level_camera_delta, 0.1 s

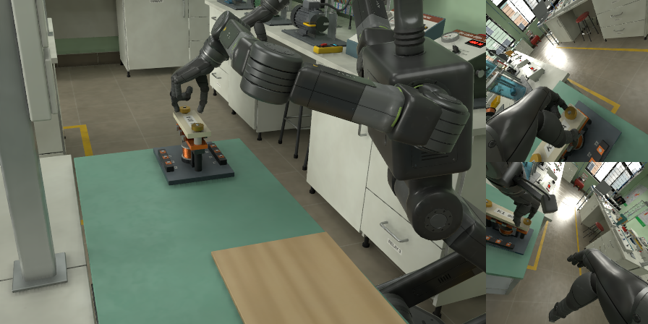R 20 337 1425, 0 100 0, -100 0 0, 96, tips 15 -12 123, 21 106 124, 4 106 125, -13 107 122, -28 104 102. L -127 423 1228, 0 100 0, 100 0 -6, 26, tips 15 -19 125, 14 -77 126, 6 -43 74, -10 -40 66, -21 -39 59. Base. Camera 556, 1 42 91, 100 -2 0

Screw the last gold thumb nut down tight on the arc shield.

R500500500 L501500504500501500497i502506499m501500500r500500500l500500500 B500500500
